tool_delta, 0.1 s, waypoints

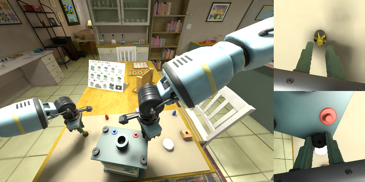R 38 394 192, 0 100 0, -41 0 91, 24. L -338 531 294, 0 100 0, 34 0 -94, 24. Base. Camera 619, 0 62 78, 100 0 0

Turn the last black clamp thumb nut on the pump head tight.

R501499500500500485510 L500500500
